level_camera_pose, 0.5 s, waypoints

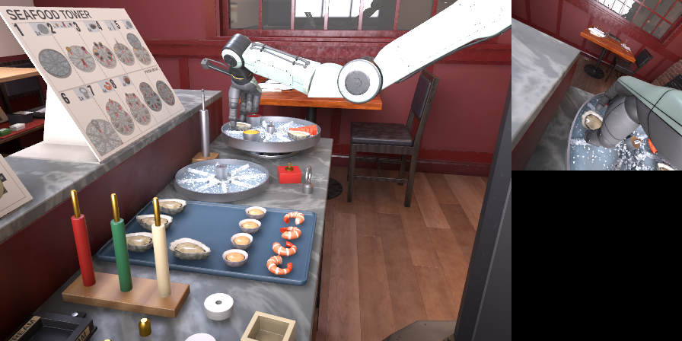R -56 315 1266, -16 98 8, 37 -2 93, 31, tips 19 22 149, 20 91 150, 8 52 89, -13 48 79. Base. Camera 404, 0 36 93, 100 0 0
R486579566484598508537498593031t500500500i500500500m500500500r500500500 B500500500

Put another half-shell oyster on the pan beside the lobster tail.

R483564555483598508535499594033t500499500i500501500
